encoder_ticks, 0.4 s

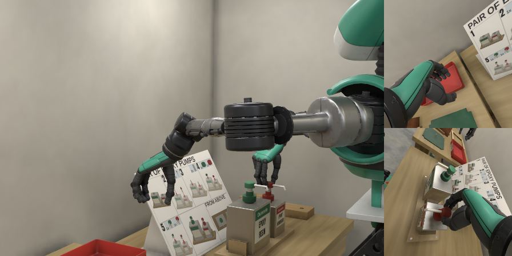R joints 52 76 -62 105 107 -55 -52, 426 -276 184, 0 -1 -100, 37 93 -1, 22, tips 14 27 124, 23 64 125, 7 64 125, -10 43 56, -22 42 51. L joints 97 64 -103 110 -122 59 -120, 526 247 247, 0 0 -100, -100 -5 0, 48, tips 15 -16 124, 21 -78 125, 4 -79 125, -12 -79 122, -27 -81 109. Torso joints 343. Base. Camera -282 1525 674, 48 -86 -16, -87 -48 1
2635,2917,1344,3239,3263,1417,1453,22,14,27,124,23,64,125,7,64,125,-10,43,56,-22,42,51,3152,2771,876,3297,655,2721,681,48,15,-16,124,21,-78,125,4,-79,125,-12,-79,122,-27,-81,109,343,0,0,2048

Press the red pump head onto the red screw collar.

2622,2905,1335,3224,3260,1430,1439,7,19,60,111,21,48,119,6,48,118,-10,43,56,-22,42,51,3152,2766,877,3291,658,2722,679,48,15,-16,124,21,-78,125,4,-79,125,-12,-78,122,-27,-81,109,342,0,0,2048
